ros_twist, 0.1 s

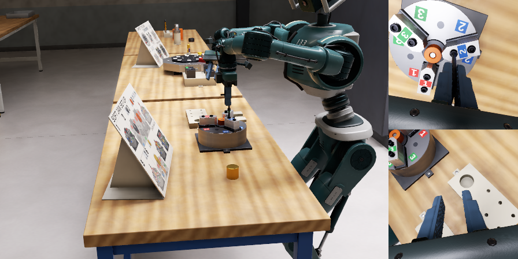R 402 -302 199, 31 55 -77, 86 -50 -1, 26. L 383 15 175, 0 1 -100, -6 100 1, 6. Base. Camera 672 1836 692, -8 -94 -32, -100 9 -2

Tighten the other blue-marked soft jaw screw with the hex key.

right_twist: {linear: {x: 0.000, y: 0.000, z: 0.000}, angular: {x: 0.00, y: 0.00, z: 0.00}}
right_gripper: {position: 0.026}
left_twist: {linear: {x: -0.003, y: -0.013, z: 0.000}, angular: {x: 0.01, y: 0.05, z: -2.19}}
left_gripper: {position: 0.000}
cmd_vel: {linear: {x: 0.000, y: 0.000}, angular: {z: 0.00}}
